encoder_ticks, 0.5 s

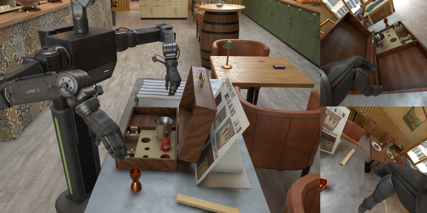R joints 84 70 -71 93 74 -69 24, 574 -394 256, 0 0 -100, 100 0 0, 81, tips 13 -10 103, 18 89 104, 3 90 105, -11 90 102, -24 88 86. L joints 90 79 -95 136 81 -57 25, 381 210 161, -18 -1 -98, -80 59 14, 41, tips 13 -14 104, 20 -69 106, 5 -67 105, -8 -34 55, -18 -33 50. Torso joints 730. Base. Camera 1035 -824 694, -50 74 -45, 83 56 -1
3008,2843,1236,3106,2895,1260,2316,81,13,-10,103,18,89,104,3,90,105,-11,90,102,-24,88,86,3074,2949,964,3593,2964,1397,2332,41,13,-14,104,20,-69,106,5,-67,105,-8,-34,55,-18,-33,50,730,0,0,2048

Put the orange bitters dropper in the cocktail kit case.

3008,2839,1236,3101,2894,1260,2315,81,13,-10,103,18,89,104,3,90,105,-11,90,102,-24,88,86,3064,3114,998,3408,3192,1367,1890,44,12,-11,104,20,-68,106,6,-68,105,-8,-34,55,-18,-33,50,730,0,0,2048
